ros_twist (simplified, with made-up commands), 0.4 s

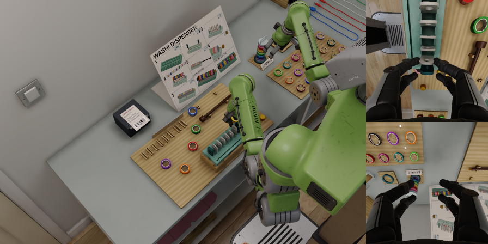R 541 -387 207, 28 0 -96, 0 100 0, 50, tips 18 -33 147, 18 33 147, -18 33 147, -18 -33 147. L 420 -43 117, -2 0 -100, 100 1 -2, 24, tips 19 19 147, 18 -21 148, -18 -28 147, -18 28 147. Base. Camera -86 640 1462, 42 -33 -84, -68 -74 -5

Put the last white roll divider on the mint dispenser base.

right_twist: {linear: {x: 0.000, y: 0.000, z: 0.000}, angular: {x: 0.00, y: 0.00, z: 0.00}}
right_gripper: {position: 0.050}
right_thumb: {thumb_x: 0.000, thumb_y: 0.000, thumb_z: 0.000}
right_index: {index_x: 0.000, index_y: 0.000, index_z: 0.000}
right_middle: {middle_x: 0.000, middle_y: 0.000, middle_z: 0.000}
right_ring: {ring_x: 0.000, ring_y: 0.000, ring_z: 0.000}
left_twist: {linear: {x: 0.001, y: -0.001, z: -0.028}, angular: {x: -0.01, y: 0.02, z: 0.00}}
left_gripper: {position: 0.009}
left_thumb: {thumb_x: 0.000, thumb_y: 0.000, thumb_z: 0.000}
left_index: {index_x: 0.000, index_y: 0.000, index_z: 0.000}
left_middle: {middle_x: 0.000, middle_y: 0.000, middle_z: 0.000}
left_ring: {ring_x: 0.000, ring_y: 0.000, ring_z: 0.000}
cmd_vel: {linear: {x: 0.000, y: 0.000}, angular: {z: 0.000}}
